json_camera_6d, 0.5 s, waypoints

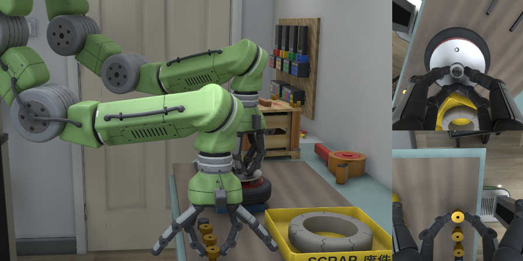R 32 216 863, 0 99 16, -99 1 -10, 126, tips 19 -102 129, 18 103 128, -18 19 148, -18 -19 148. L 110 89 1133, -1 98 22, 84 -11 53, 20, tips 18 16 145, 18 -19 146, -18 -4 146, -18 6 146. Base. Camera 442, 1 -98 -22
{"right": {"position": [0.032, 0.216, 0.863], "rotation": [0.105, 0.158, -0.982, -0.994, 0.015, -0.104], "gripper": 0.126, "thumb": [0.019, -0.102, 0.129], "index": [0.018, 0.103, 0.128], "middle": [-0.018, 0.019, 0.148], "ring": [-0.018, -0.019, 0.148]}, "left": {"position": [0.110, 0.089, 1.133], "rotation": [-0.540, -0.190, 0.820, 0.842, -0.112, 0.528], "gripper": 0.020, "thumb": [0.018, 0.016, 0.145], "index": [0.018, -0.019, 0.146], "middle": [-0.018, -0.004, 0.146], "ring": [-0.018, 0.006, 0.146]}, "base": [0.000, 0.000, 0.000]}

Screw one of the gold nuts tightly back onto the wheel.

{"right": {"position": [0.033, 0.217, 0.863], "rotation": [0.105, 0.158, -0.982, -0.994, 0.014, -0.105], "gripper": 0.126, "thumb": [0.019, -0.102, 0.129], "index": [0.018, 0.103, 0.128], "middle": [-0.018, 0.011, 0.146], "ring": [-0.018, -0.011, 0.146]}, "left": {"position": [0.111, 0.092, 1.134], "rotation": [-0.539, -0.191, 0.820, 0.842, -0.111, 0.528], "gripper": 0.020, "thumb": [0.018, 0.018, 0.146], "index": [0.018, -0.020, 0.147], "middle": [-0.018, -0.005, 0.146], "ring": [-0.018, 0.007, 0.146]}, "base": [0.000, 0.000, 0.000]}
